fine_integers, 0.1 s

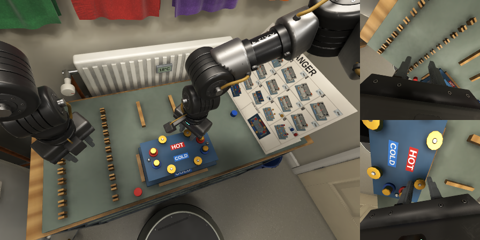R 470 -90 100, 0 0 -100, 88 48 0, 36. L 482 230 154, 0 0 -100, 57 -82 0, 46. Base. Camera 268 73 638, 42 -25 -87, -32 -94 12
47019,-9007,10002,-15993,-27031,-4,3612,48199,23000,15423,-29972,-9354,19,4578,0,0,0

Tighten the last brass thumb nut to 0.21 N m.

47050,-8999,9997,-8681,-30185,-1,3612,48196,22985,15441,-29974,-9353,18,4578,10,0,2
